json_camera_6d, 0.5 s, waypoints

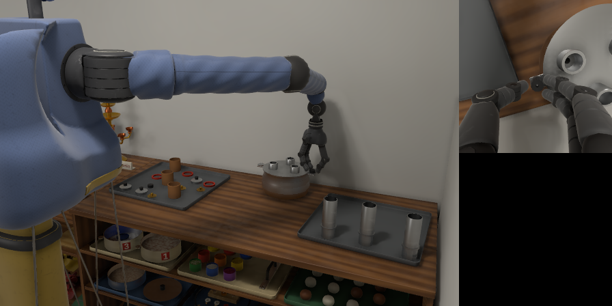R 363 60 1926, 1 95 33, -68 -24 70, 27, tips 0 -25 177, 15 24 179, -15 24 178. Base. Camera 823, -1 -95 -32
{"arm": {"position": [0.363, 0.060, 1.926], "rotation": [-0.736, 0.225, -0.639, -0.677, -0.235, 0.697], "gripper": 0.027, "thumb": [0.000, -0.025, 0.177], "index": [0.015, 0.024, 0.179], "middle": [-0.015, 0.024, 0.178]}, "base": [0.000, 0.000, 0.000]}

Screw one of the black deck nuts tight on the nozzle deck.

{"arm": {"position": [0.363, 0.059, 1.929], "rotation": [0.169, 0.323, -0.931, -0.986, 0.066, -0.156], "gripper": 0.027, "thumb": [0.000, -0.025, 0.177], "index": [0.015, 0.024, 0.179], "middle": [-0.015, 0.024, 0.178]}, "base": [0.000, 0.000, 0.000]}
